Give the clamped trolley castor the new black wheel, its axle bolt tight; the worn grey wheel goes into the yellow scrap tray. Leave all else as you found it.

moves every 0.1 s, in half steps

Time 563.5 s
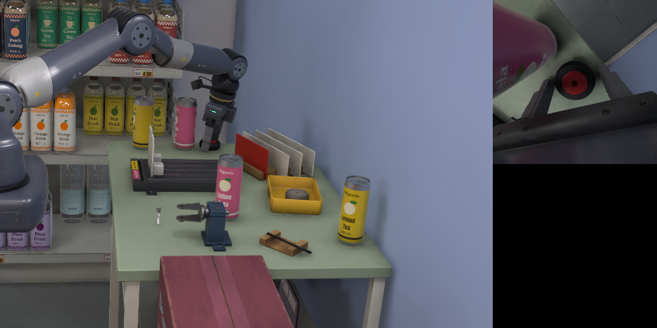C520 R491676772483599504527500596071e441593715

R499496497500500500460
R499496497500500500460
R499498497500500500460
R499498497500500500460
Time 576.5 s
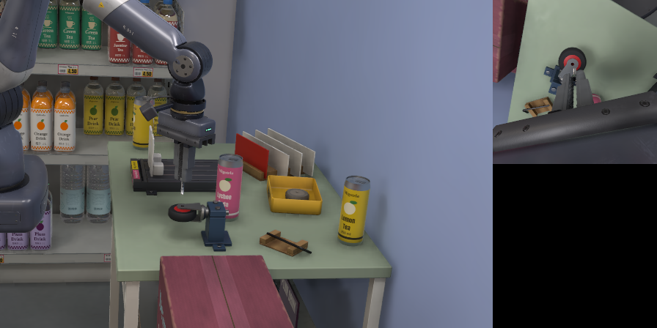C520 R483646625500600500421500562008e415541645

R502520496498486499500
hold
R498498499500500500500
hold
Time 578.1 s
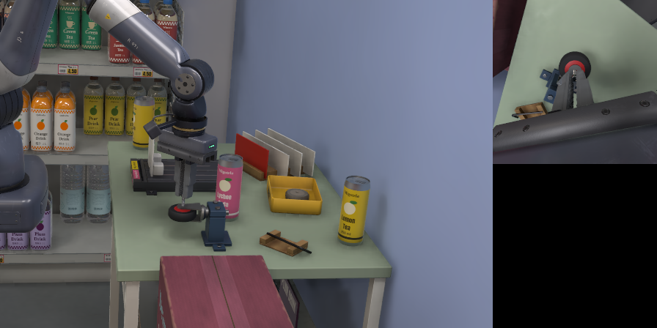C520 R483653625500600499418500557008e420543644

R497510501
R497510501
R500508500
R500508500
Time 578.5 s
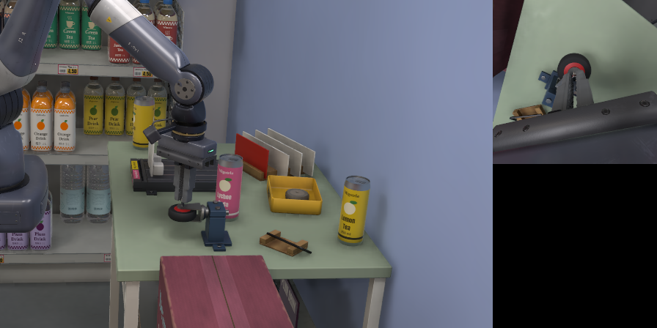C520 R483656625499600499418500557008e421544644

R500510500
R498510499
R498500499500500500500
R498496499
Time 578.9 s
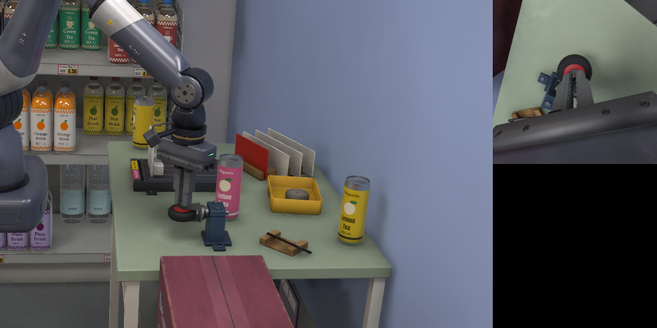C520 R483657625499600499418500557008e422545644

hold
hold
hold
hold
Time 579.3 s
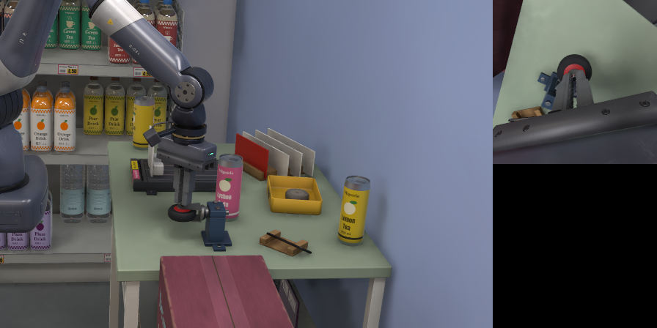C520 R483657625499600499418500557008e422544644

R500500500
R500500500501500498500
R500502500502506496500
R501502498500546496500
R501500498499588497500
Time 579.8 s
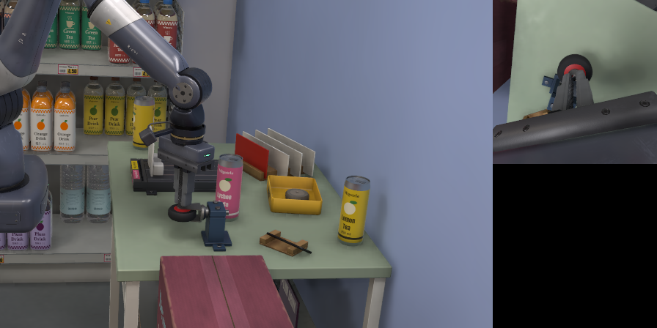C520 R483657625501600499433501574008e421544643

R500500500500608500500
R501500498500612500500
R500500500500610500500
R500500500500610500500
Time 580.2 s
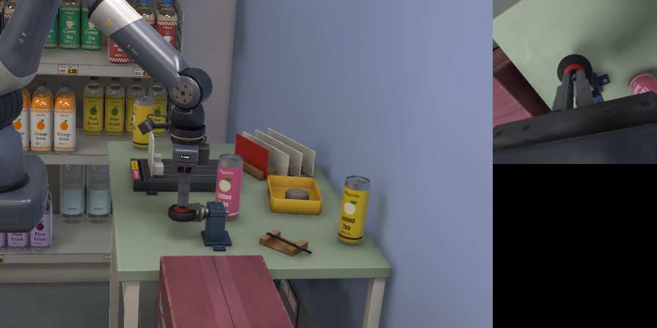C520 R483657625500600499509501600008e421544643

R500500500500612500500
R500500500500610500500
R500500500500612500500
R500500500500610500500
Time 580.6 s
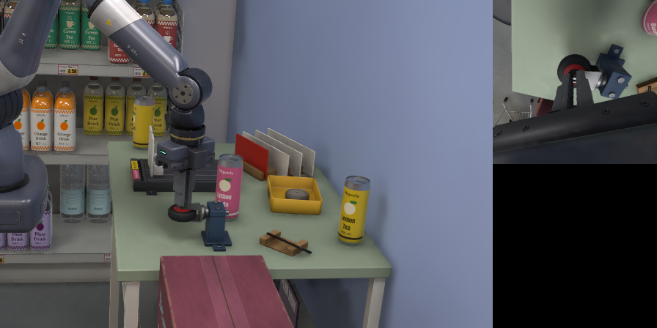C520 R483657624500600500580500560008e422544643

R500500500500610500500
R500500500498612499500
R500500500498612499500
R500500500500612500500
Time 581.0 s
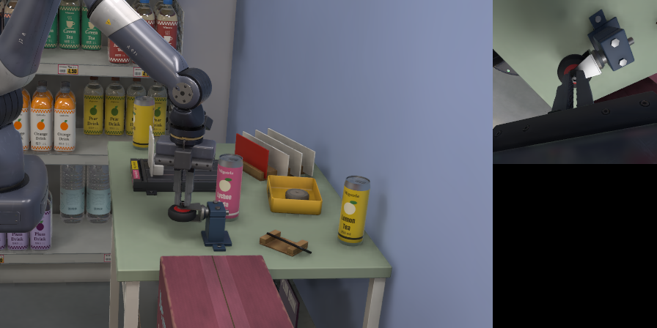C520 R483657624501600499598499481008e421544643

R500500500500610500500
R502500501500612500500
R502500501500612500500
R502500501500610500500
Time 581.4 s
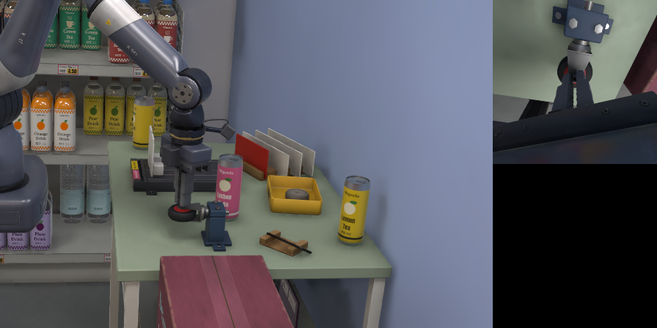C520 R483657625500600499552499415008e421544643

R503500499500610500500
R503500499500606500510
R503500499500566500507
R498500499500522500500
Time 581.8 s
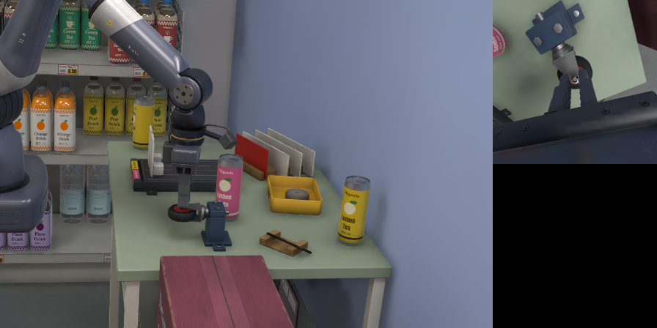C520 R484658624500600500495500400015e422544643

hold
hold
hold
R500500500500454500500
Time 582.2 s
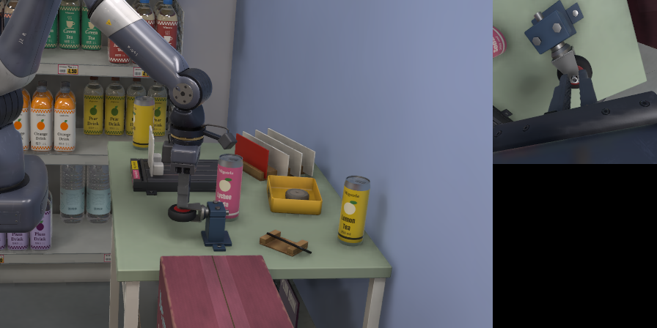C520 R483657624501600500498500400015e422544643

R500500500500408500500
R499498502500390500500
R497498501500390500500
R498500499500388500500
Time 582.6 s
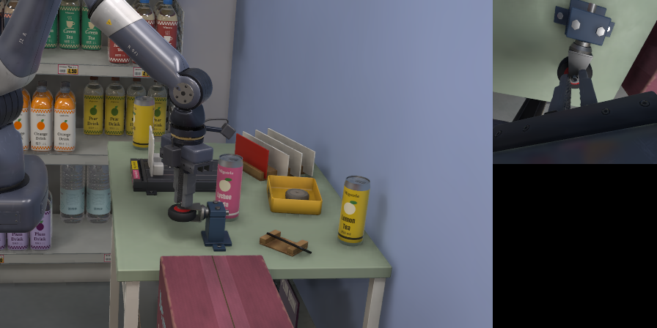C520 R483657625501600499572499430015e422544643

R498500499500390500500
R498498499500388500500
R498498499500388500500
R500500500500390500500
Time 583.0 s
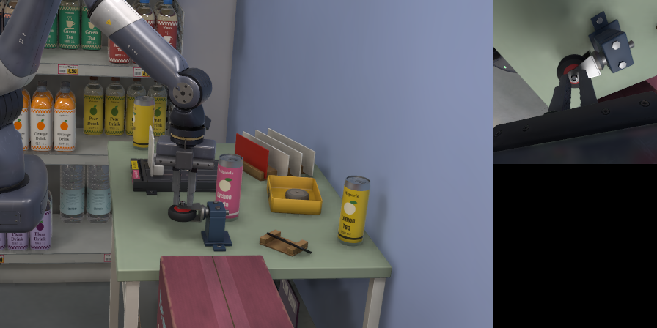C520 R483657624501600499600499506015e421544644

R500500500500390500500
R500500500500388500500
R498498499500388500500
R498498499500388500500
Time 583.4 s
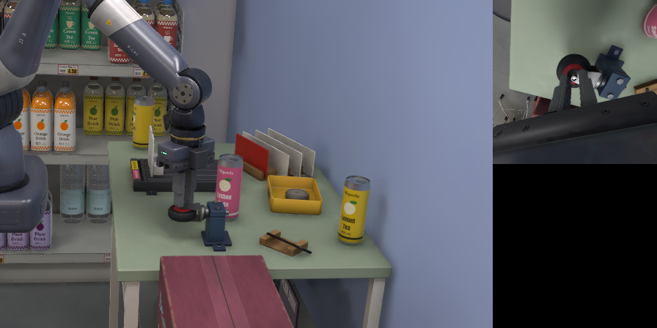C520 R483657624501600499562500578015e421544643

R498498499500388500500
R498500499500390500500
R498500499500390500500
R499500502499388502500
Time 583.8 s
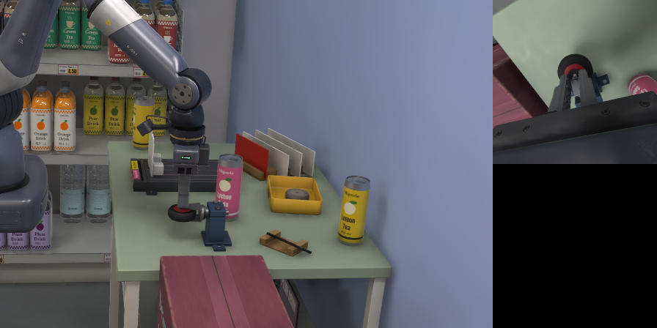C520 R483657624501600499485501599015e421544643

R499500502499388502500
R500498500500388500500
R498498499500390500500
R498500499500390500500
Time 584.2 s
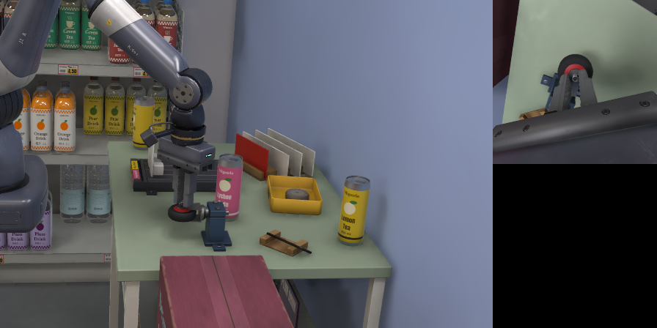C520 R483657625501600499417501555015e422544643

R498500499500388500500
R498498499500390500500
R500498500500388500500
R500500500500388500500
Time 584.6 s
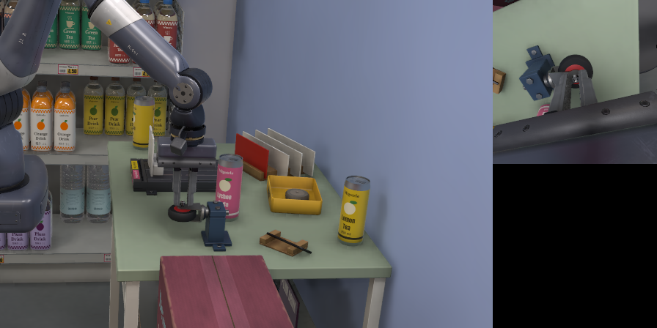C520 R483657624501600499403500475015e422544643

R498500499500390500500
R498500499500390500500
R500498500500398500500
R500498500500434500500
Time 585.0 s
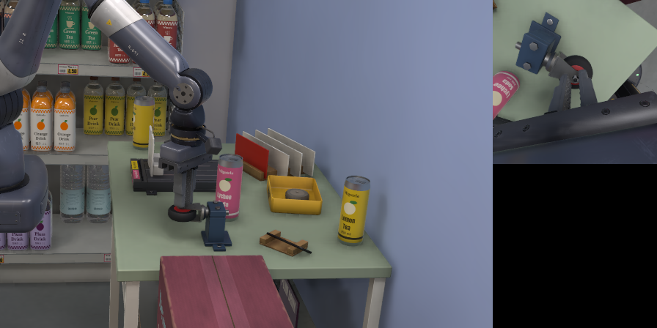C520 R484657624501600499448500415015e422544643

hold
hold
R498500499500500500485
hold
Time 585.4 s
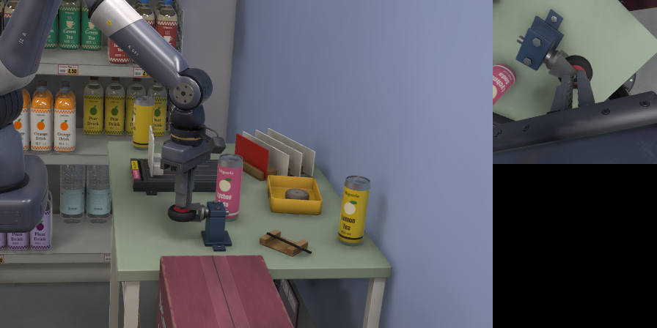C520 R483657624501600499451499413009e422544643

hold
hold
R497500501500508500500
R497500501500546500500
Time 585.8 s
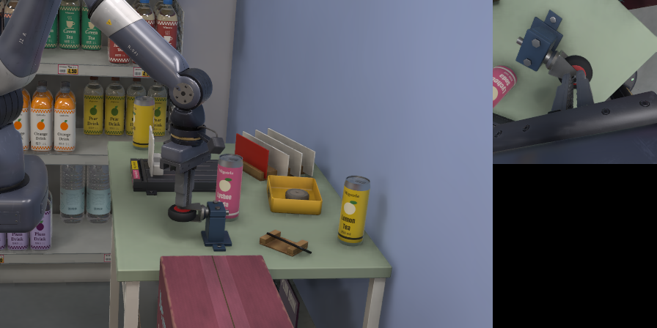C520 R483657624501600499446500416008e422544643

R497500501500588500500
R499500502500608500500
R499500502500612500500
R499500502501614498500
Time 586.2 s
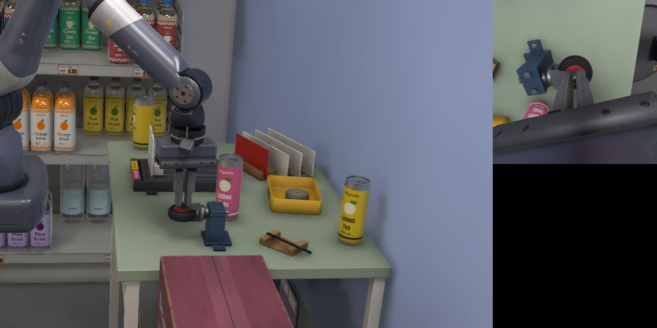C520 R483657624500600499402500479008e422544643

R499500502501614498500
R501500503500612500500
R501500503500612500500
R502500501501612498500
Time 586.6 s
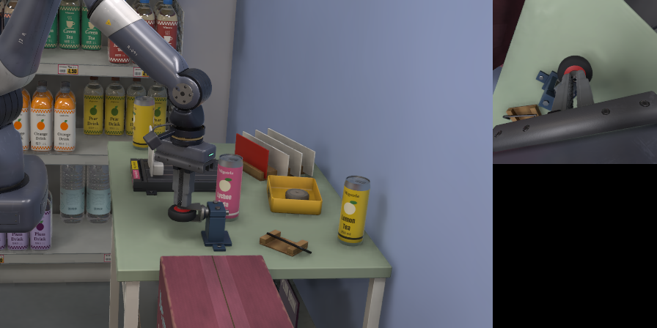C520 R483658624500600499419501558008e422544643

R502500501501612498500
R502500501500614500500
R504500502498612499500
R504500502498612499500
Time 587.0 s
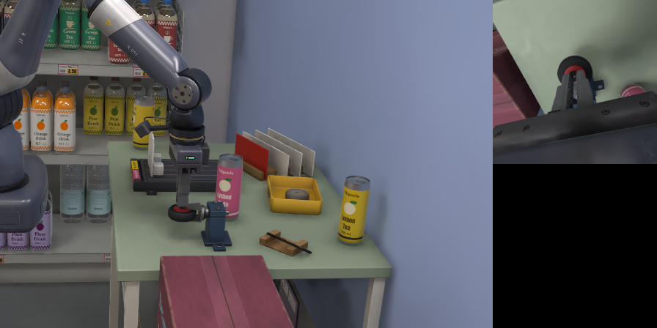C520 R483658625500600499489501599008e422544643

R504500500499612497500
R504500500499612497500
R503500499498610499500
R503500497498612499500
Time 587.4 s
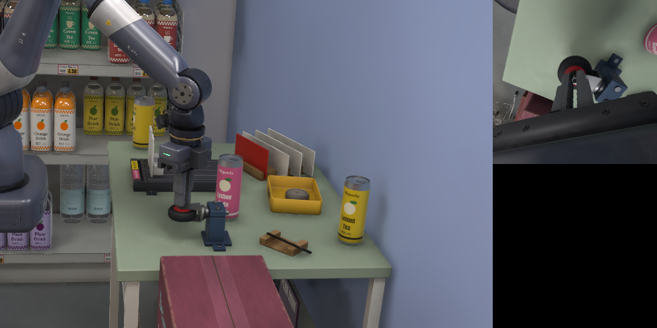C520 R483658625500600500566500575008e422544643

R503500497498614499500
R503500497498612499500
R503500497498612499500
R502500496498612499500
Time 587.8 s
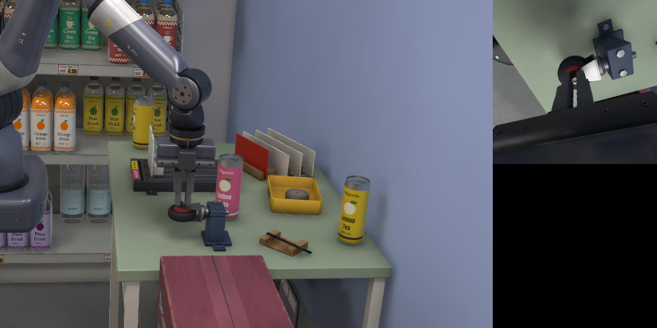C520 R483658625501600500600499501008e422544643

R502500496498614499500
R502500496497610501500
R500500496497610501500
R499500497499612502500
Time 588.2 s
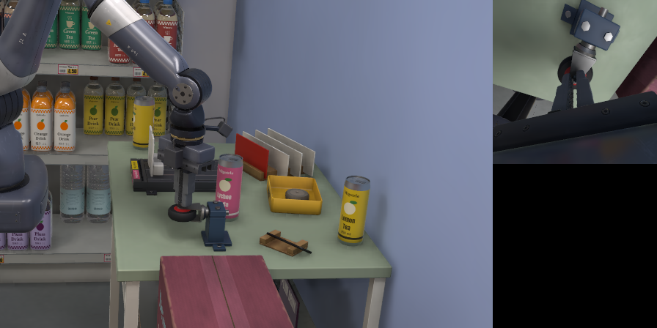C520 R483658625501600500568499427008e422544643

R499500497500612500500
R499500497500612500500
R499500497500604500510
R498500499500564500506
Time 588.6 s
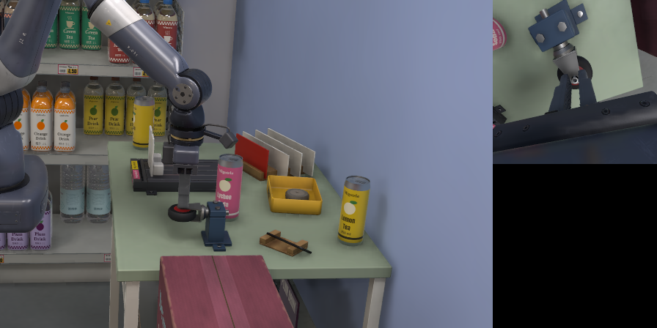C520 R483658624501600500497500400018e422544643

R498500499500524500500
hold
hold
hold
R500498500500454500500
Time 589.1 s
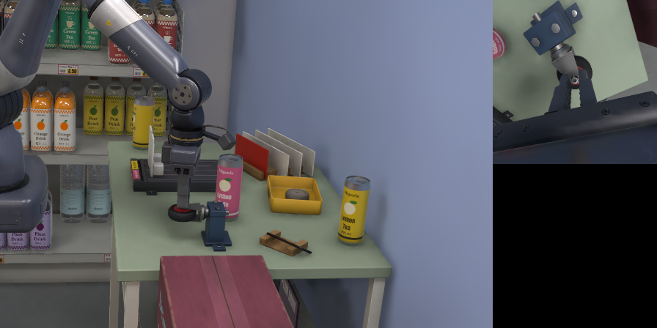C520 R483658624501600499493500400014e422544643

R500498500500408500500
R497498501500390500500
R497500501500388500500
R498500499500390500500
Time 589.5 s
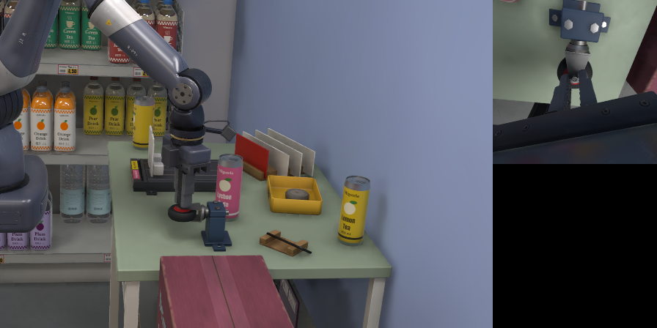C520 R483658625501600499563499422014e422544643

R500500500500388500500
R500498500500388500500
R498498499500390500500
R498498499500388500500
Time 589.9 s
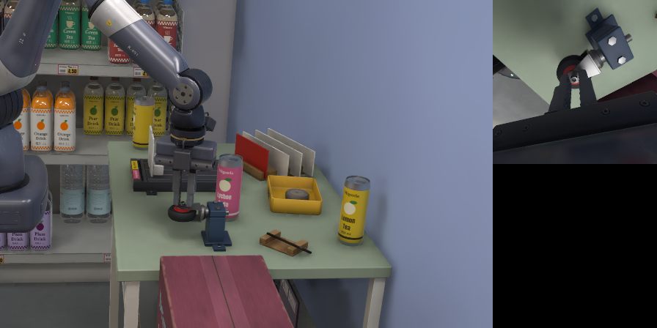C520 R483658624501600499600499495014e422544643

R498500499500388500500
R500500500500388500500
R500500500500390500500
R498498499500390500500
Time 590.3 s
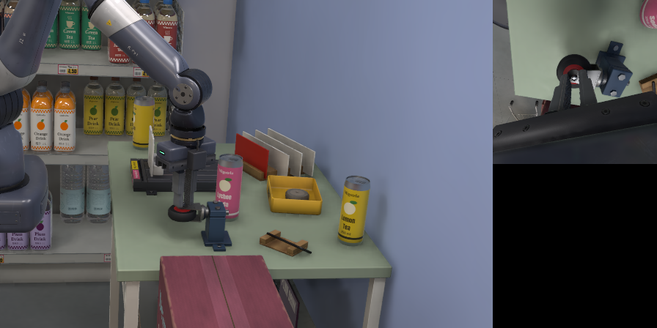C520 R484658624501600499571500570014e422544643

R498498499500388500500
R498500499500388500500
R500500500500388500500
R500500500500388500500
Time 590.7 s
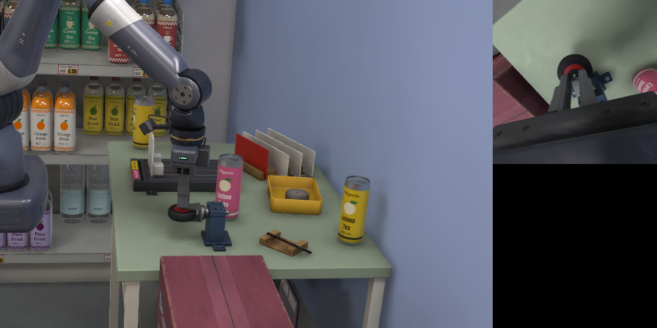C520 R483658624501600499495501600014e422544643

R497498501500390500500
R497498501500388500500
R498498499500388500500
R500500500500386500500
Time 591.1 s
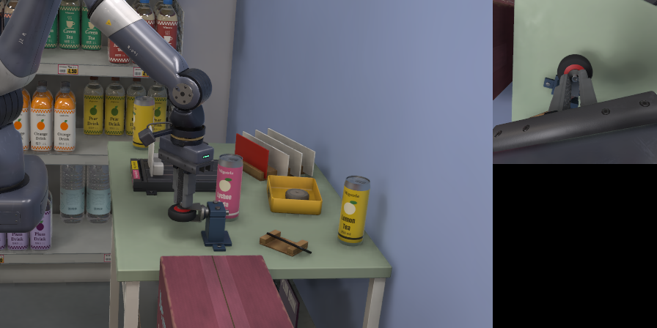C520 R483658625501600500430501572014e422544643

R500500500500388500500
R500500500500388500500
R498498499500390500500
R498498499500388500500
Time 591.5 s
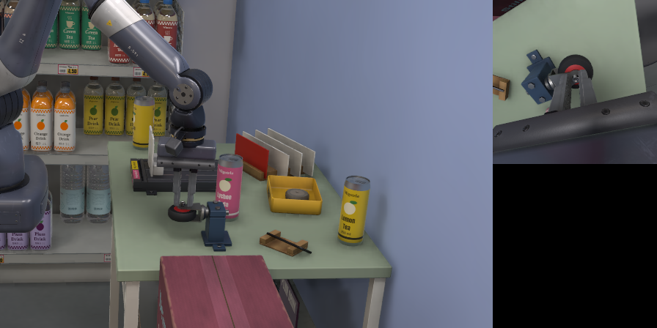C520 R483658624500600500401500486014e422545643

R498500499500388500500
R500500500500390500500
R500500500501396498500
R498498499501436498500
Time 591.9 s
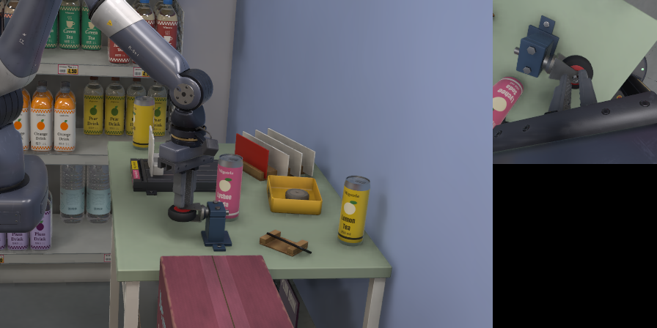C520 R484658624501600499442500418014e422545643

R498498499500476500500
hold
R500500500500500500485
hold
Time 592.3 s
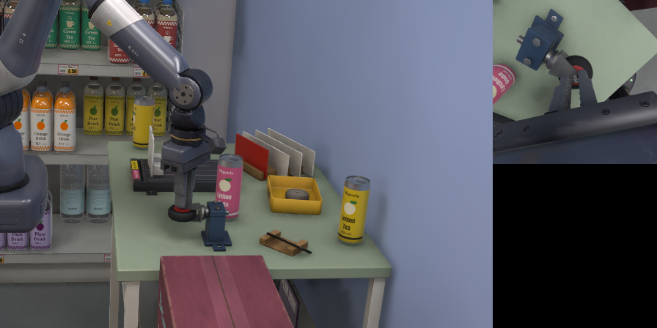C520 R484658624501600499452500412013e422545643

hold
hold
R497500501500508500500
R497500501500546500500
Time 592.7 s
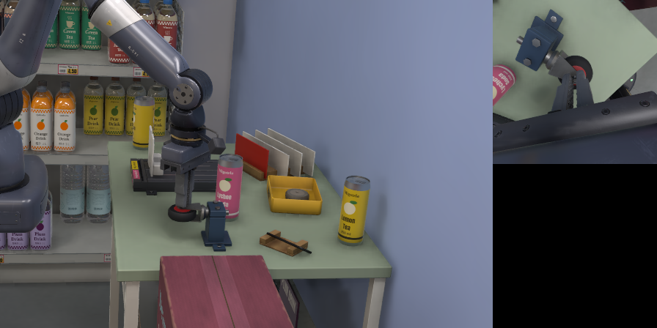C520 R484658624501600499450500414008e422545643

R497500501500588500500
R497500501500610500500
R499500502500612500500
R499500502500612500500
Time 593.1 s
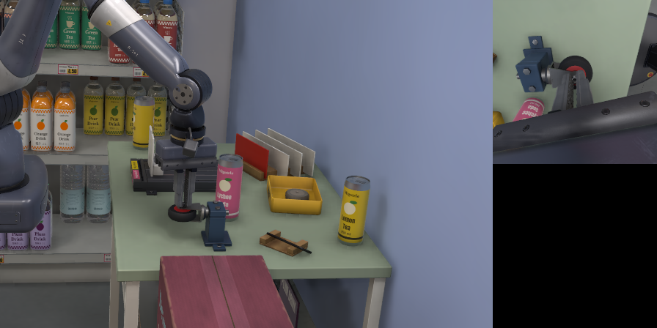C520 R483658624500600499405500469008e422545643

R499500502500612500500
R501500503500612500500
R501500503500614500500
R501500503500612500500
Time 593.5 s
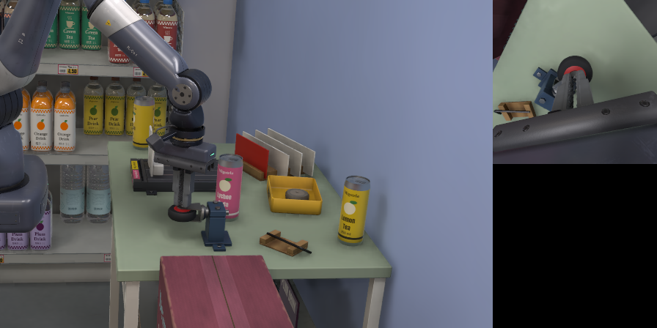C520 R483658624500600500413501550008e422544643

R502500501500612500500
R504500502500612500500
R504500502500612500500
R504500502500612500500
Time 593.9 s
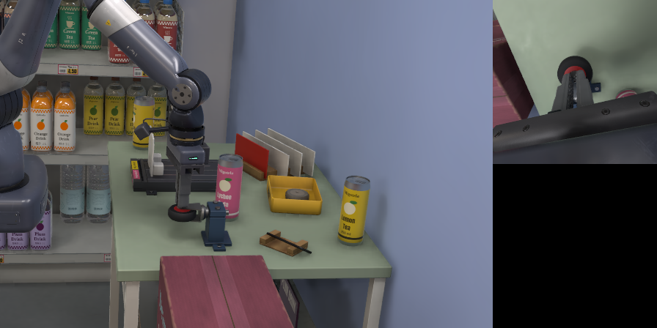C520 R483658624500600500478501598008e422544643

R504500500498614499500
R504500500498612499500
R504500500498612499500
R503500497498612499500
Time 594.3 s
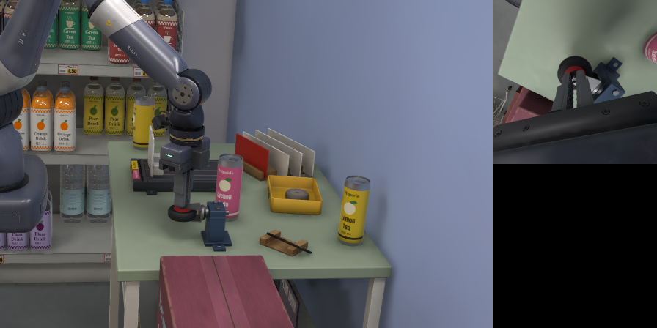C520 R483658625500600500559500581008e422544643

R503500497498612499500
R503500497498612499500
R503500497498612499500
R502500496498614499500
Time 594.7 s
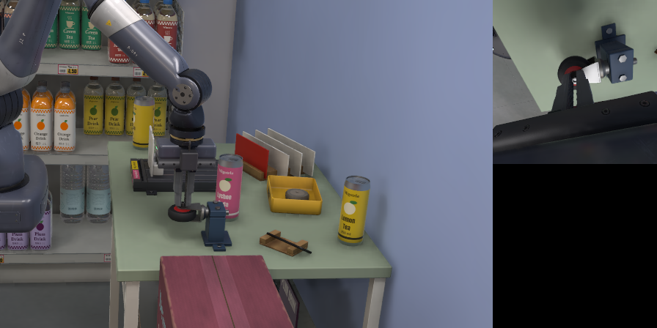C520 R483658625500600500599500512008e422545643

R502500496498612499500
R502500496498612499500
R500500496498612499500
R500500496500610500500
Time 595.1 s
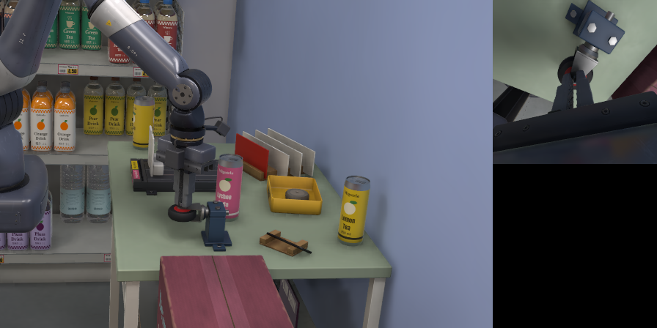C520 R483658625501600500575499434008e422544643

R499500497499614502500
R499500497499614502500
R499500497500604500510
R498500499500564500507
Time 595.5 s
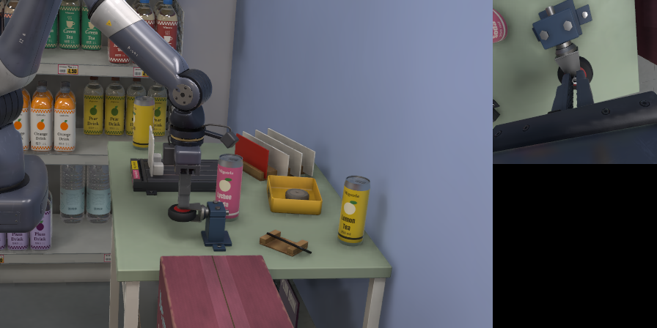C520 R484658624501600500503500400012e422545643

R498498499499524502500
hold
hold
hold
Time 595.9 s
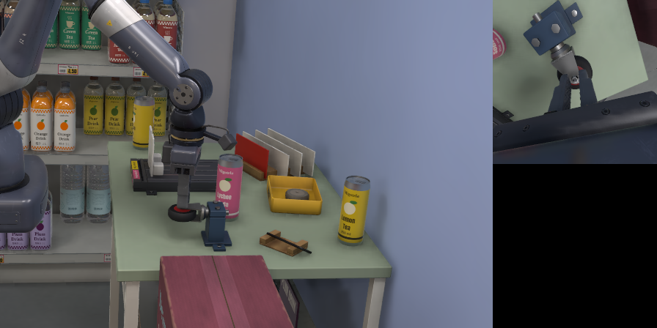C520 R483658624500600499493499400015e422545643

R498500499500454500500
R498500499500408500500
R500500500500390500500
R500498500501390498500
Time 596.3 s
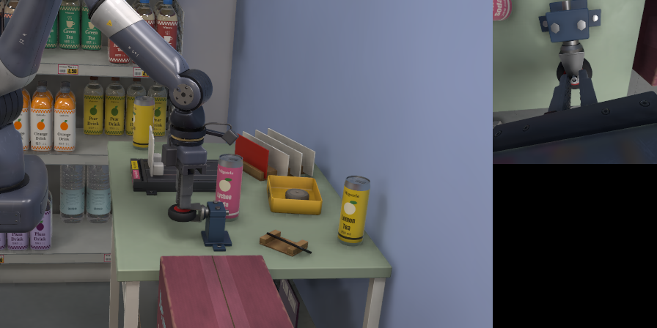C520 R483658624500600499545499411015e422545643

R498498499501386498500
R498500499500388500500
R499500502500388500500
R499500502500388500500
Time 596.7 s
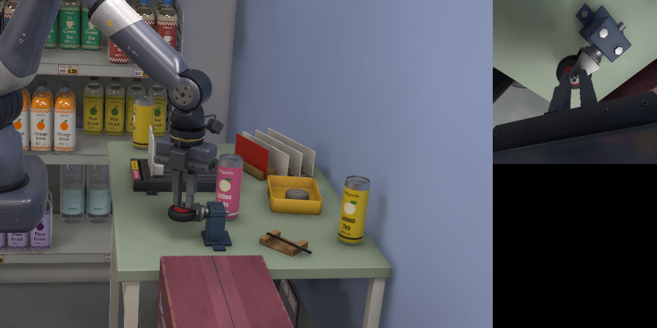C520 R484658624501600499597499474015e422545643

R498498499500388500500
R498498499500390500500
R498498499500390500500
R498500499500390500500
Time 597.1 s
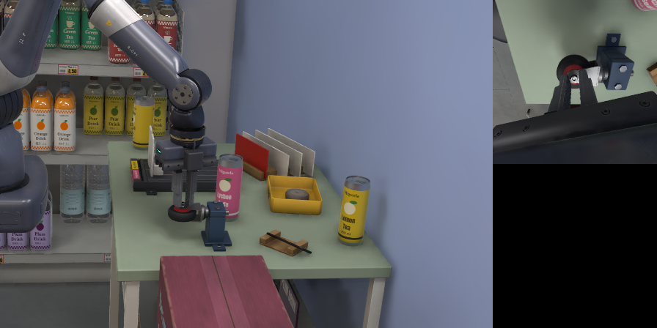C520 R483658624501600499584499554015e422544643

R498500499500390500500
R500500500500386500500
R500498500500388500500
R500498500500390500500
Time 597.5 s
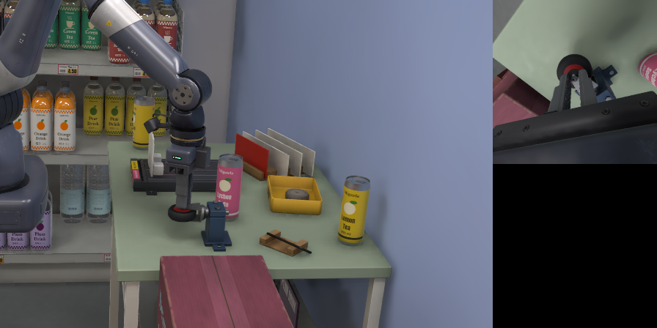C520 R483658624501600500516500599015e422545643

R498500499500390500500
R498500499500388500500
R498500499500388500500
R499498502500390500500
